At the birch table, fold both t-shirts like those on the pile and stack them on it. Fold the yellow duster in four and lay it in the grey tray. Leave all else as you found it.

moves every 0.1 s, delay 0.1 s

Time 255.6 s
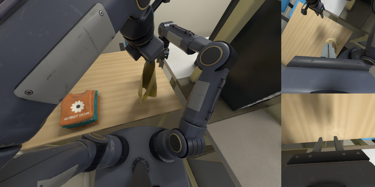C558 R535620387500600500474500597038e564552315 L509557321524587543567518428002e452529233 E495558

hold
hold
hold
hold
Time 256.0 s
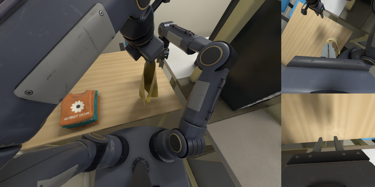C558 R535620387500600500474500597038e564552315 L509557321524587543567518428002e452529233 E495558

hold
hold
hold
hold
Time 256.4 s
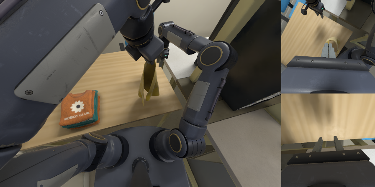C558 R535620387500600500474500597038e564552315 L509557321524587543567518428002e452529233 E495558

hold
hold
hold
hold
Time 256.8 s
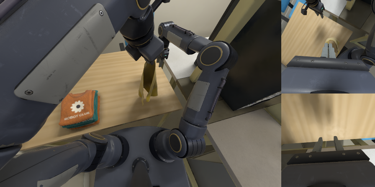C558 R535620387500600500474500597038e564552315 L509557321524587543567518428002e452529233 E495558

hold
hold
hold
hold
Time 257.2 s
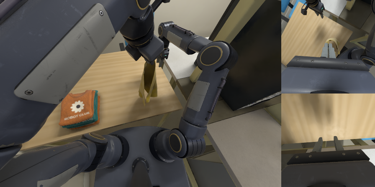C558 R535620387500600500474500597038e564552315 L509557321524587543567518428002e452529233 E495558

hold
hold
hold
hold
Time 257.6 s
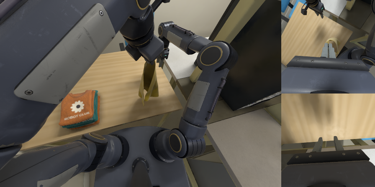C558 R535620387500600500474500597038e564552315 L509557321524587543567518428002e452529233 E495558

hold
hold
hold
hold
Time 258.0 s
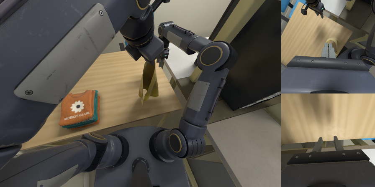C558 R535620387500600500474500597038e564552315 L509557321524587543567518428002e452529233 E495558

hold
hold
hold
hold
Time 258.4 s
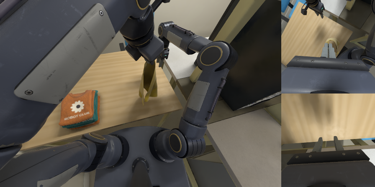C558 R535620387500600500474500597038e564552315 L509557321524587543567518428002e452529233 E495558

hold
hold
hold
hold
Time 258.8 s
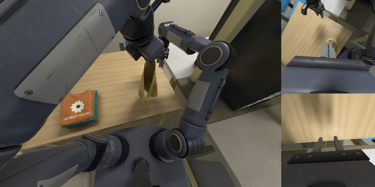C558 R535620387500600500474500597038e564552315 L509557321524587543567518428002e452529233 E495558

hold
hold
hold
hold
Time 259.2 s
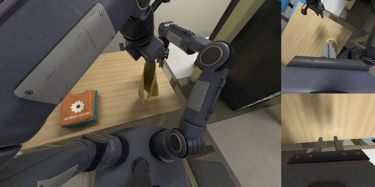C558 R535620387500600500474500597038e564552315 L509557321524587543567518428002e452529233 E495558

hold
hold
L497507502502500497500
L494514507504501494500e476500500
L490520513507502491500e464501502
